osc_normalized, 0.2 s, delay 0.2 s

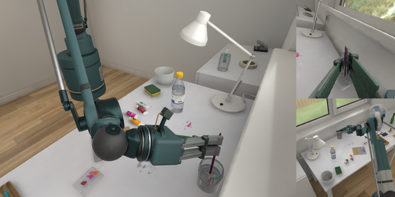R 584 -943 145, 95 8 -31, 19 -92 33, 5. Camera 361 -1244 542, 9 82 -56, 99 -14 -4

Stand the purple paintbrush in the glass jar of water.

[0.000, 0.000, 0.000, 0.000, 0.000, 0.000, 1.00]
